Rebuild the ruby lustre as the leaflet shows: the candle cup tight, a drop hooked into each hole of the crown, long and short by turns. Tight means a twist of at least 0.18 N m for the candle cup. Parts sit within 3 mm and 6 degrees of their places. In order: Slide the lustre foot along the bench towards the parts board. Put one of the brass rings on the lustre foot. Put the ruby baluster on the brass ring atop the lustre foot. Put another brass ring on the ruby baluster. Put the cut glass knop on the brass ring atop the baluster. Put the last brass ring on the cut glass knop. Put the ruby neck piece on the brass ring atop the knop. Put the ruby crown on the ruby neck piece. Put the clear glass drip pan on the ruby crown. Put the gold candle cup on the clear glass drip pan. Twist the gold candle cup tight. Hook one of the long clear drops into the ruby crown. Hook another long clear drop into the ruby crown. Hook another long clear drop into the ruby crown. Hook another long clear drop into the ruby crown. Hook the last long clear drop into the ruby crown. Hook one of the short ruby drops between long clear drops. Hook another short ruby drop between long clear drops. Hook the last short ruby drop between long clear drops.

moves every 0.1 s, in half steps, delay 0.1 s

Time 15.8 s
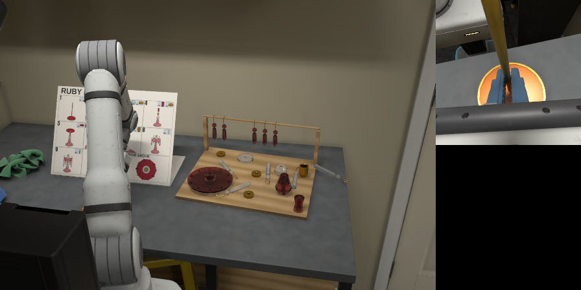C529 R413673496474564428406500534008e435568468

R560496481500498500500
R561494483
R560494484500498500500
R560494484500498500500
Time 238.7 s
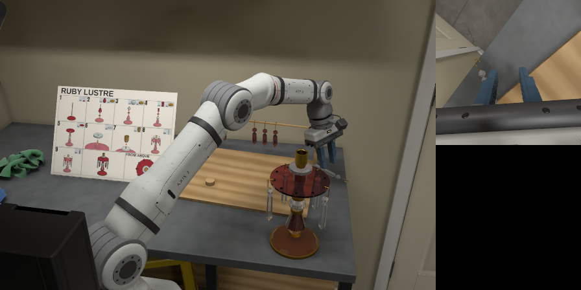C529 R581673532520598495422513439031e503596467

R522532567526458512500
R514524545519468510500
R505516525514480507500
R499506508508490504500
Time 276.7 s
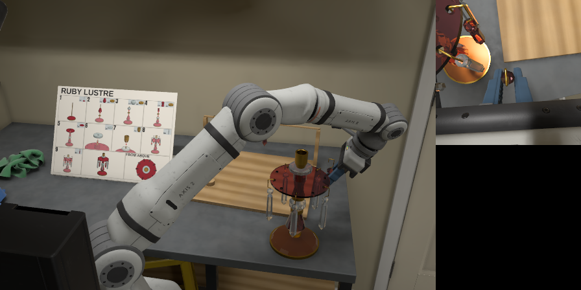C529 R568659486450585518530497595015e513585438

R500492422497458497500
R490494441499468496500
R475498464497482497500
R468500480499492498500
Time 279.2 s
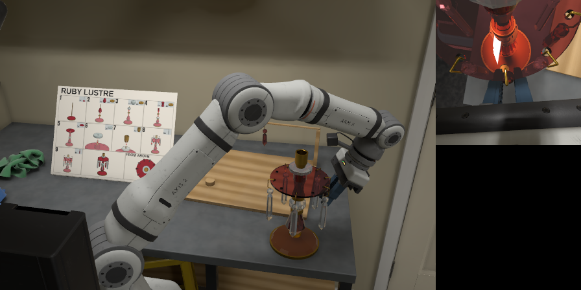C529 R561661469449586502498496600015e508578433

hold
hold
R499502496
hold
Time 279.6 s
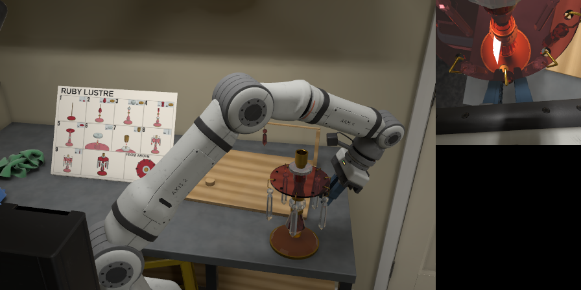C529 R561661469450586502498497600015e507578433

hold
R500502497502502499514
R500502497502502499508
hold
hold
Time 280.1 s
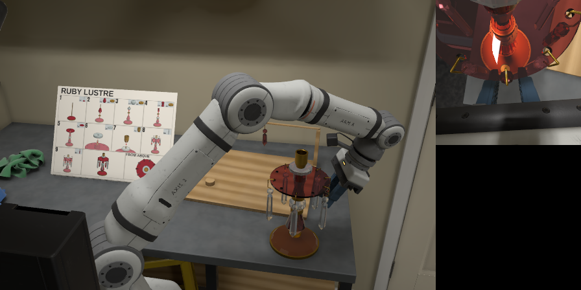C529 R561661468450587503499496600025e507577433

hold
hold
R503492497
R513474497
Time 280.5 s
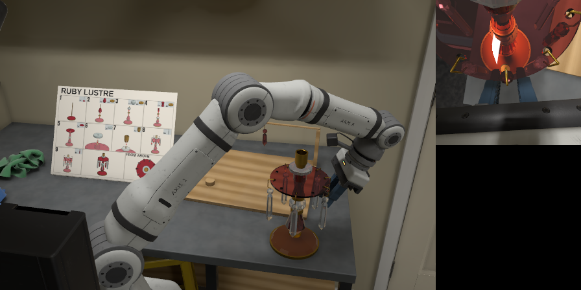C529 R561660469450587503499496600023e507577433

R529456494500502500500
R544446490500508497500
R554442489499514493500
R556446490500522490500
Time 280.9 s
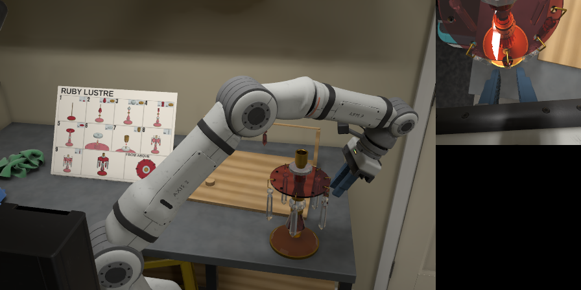C529 R568651468451587505502496600023e509579432

R545454504500524490500
R519462529499522493500
R485470557498516494500
R456482578499510496500
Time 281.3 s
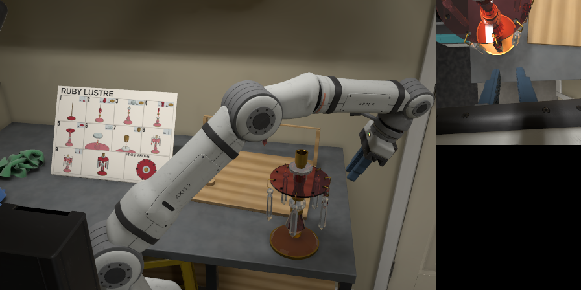C529 R575641473459590511519497598023e510580432

R436488592
R425490604500504500500
R421490612500506500500
R420492613501508502500
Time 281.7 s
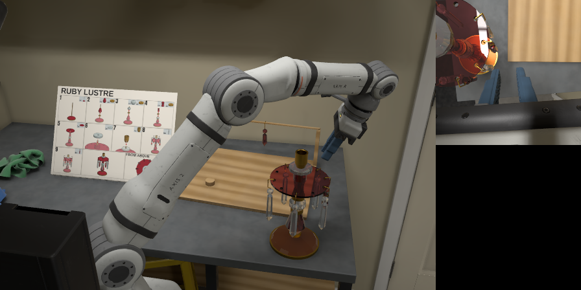C529 R560638495460591512522498597023e501575440

R420494610501510502500
R420498610501514502500
R420502608503520503500
R421508602502528506500
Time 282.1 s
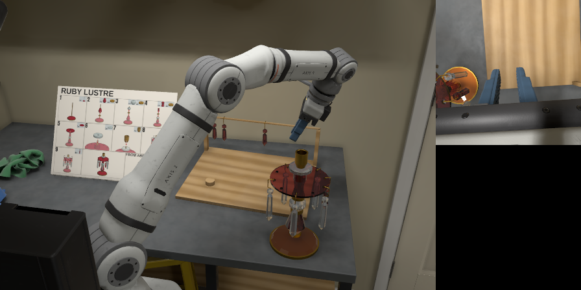C529 R544638518460590516532498595023e492572448

R424514597502534506500
R427518594504540507500
R432524587505546506500
R437528578506550508500
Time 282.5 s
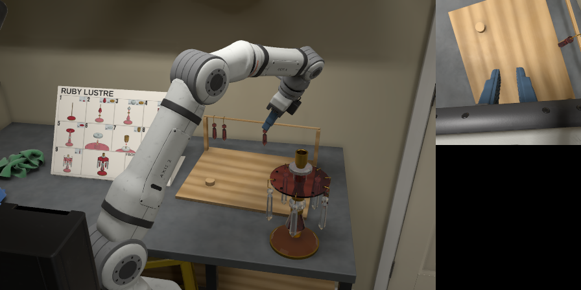C529 R529641538462588527557499582023e485570453

R441532573506554508500
R444534567508556506500
R446536566508558506500
R449534563509558505500
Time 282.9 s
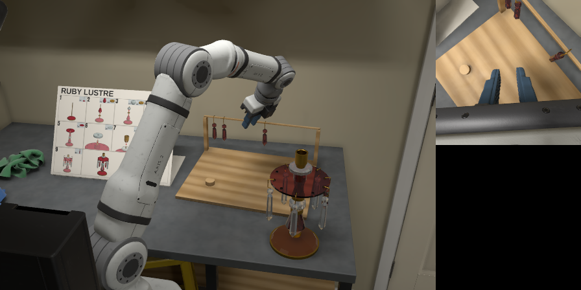C529 R516648553472585544584499555023e477566453

R449534563509558505500
R450534562511558504500
R452534561511556504500
R455532555510554502500
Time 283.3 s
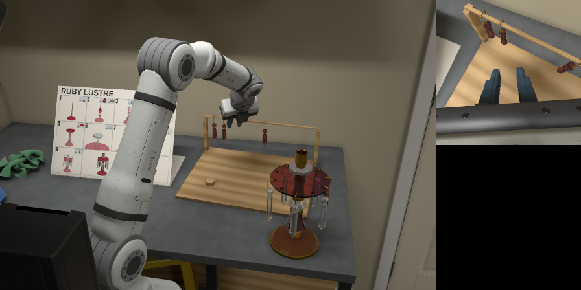C529 R506655566490582557599500517023e468565456

R463528546508546501500
R474520532507532499500
R486514517504518499500
R494506505
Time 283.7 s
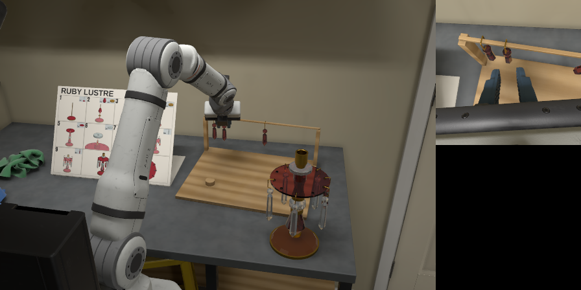C529 R500659574505579561600500492023e463565460

R497502500500502500500
hold
hold
hold
R502516509
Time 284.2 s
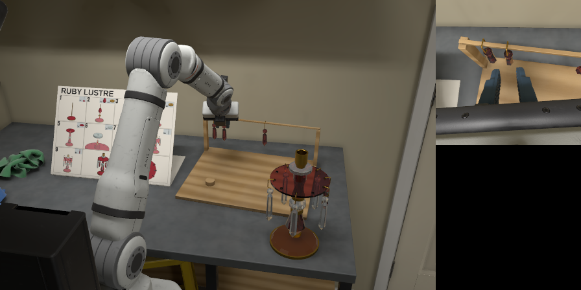C529 R500659574505579561600500491023e463565460

R502534522
R501546530
R503544529
R503538526
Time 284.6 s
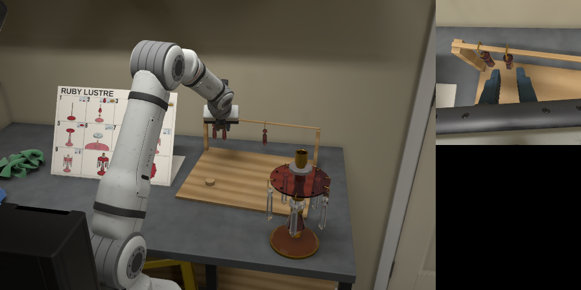C529 R500666579505579561600500491023e465571467

R502534524
R501532520
R500526516
R501518507
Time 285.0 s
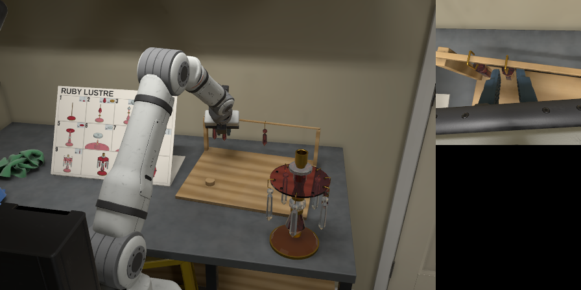C529 R501672584505579561600500491023e467575471

hold
hold
R499500496501500502477
R500500497
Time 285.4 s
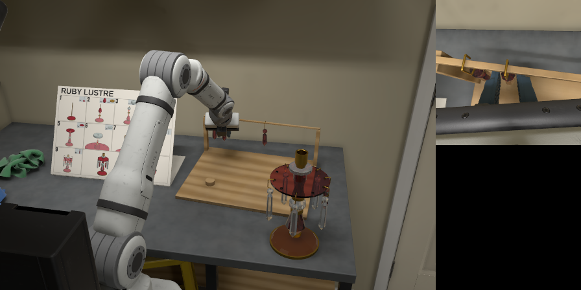C529 R501674586505579561600500491023e467576473

hold
hold
R499502496
hold
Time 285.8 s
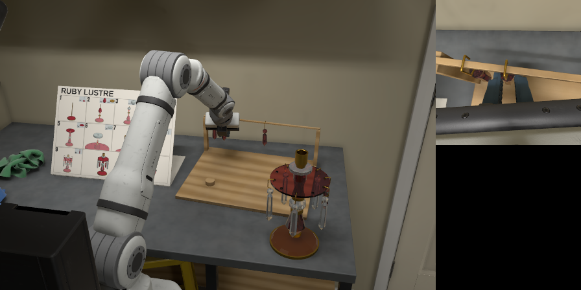C529 R501674586505579561600501491016e467576473

hold
R499488496
R499478493
R494478474
R489488452499498498500
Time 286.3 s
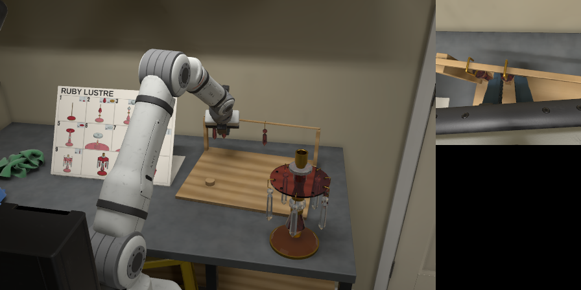C529 R500671584505579561600501491016e466574471

R491482432499492498500
R497470422497486500500
R503456404496480501500
R507448390493476501500
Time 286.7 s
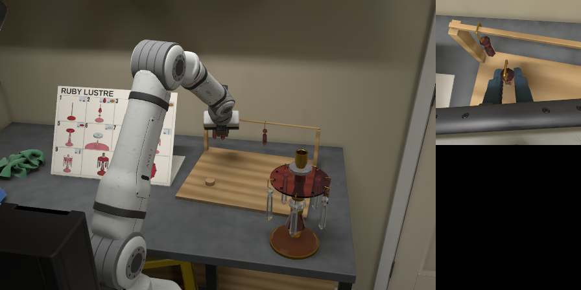C529 R500665569500580560600500500016e465565459

R508440381490474500500
R510440380490472500500
R510442377492472499500
R512444376490474498500
